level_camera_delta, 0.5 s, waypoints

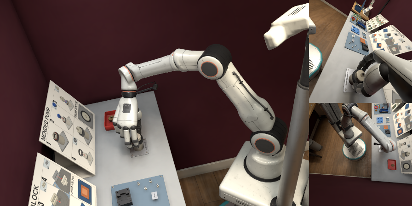R -219 1005 1013, 0 100 0, -21 0 -98, 53, tips 22 28 177, 34 102 178, 9 104 179, -14 57 93, -30 55 85. Base. Camera 1069, -9 62 78, 99 14 0

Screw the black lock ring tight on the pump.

R500500499500593500481t502531493i498485497m500483495r500500494l501501494 B500500500
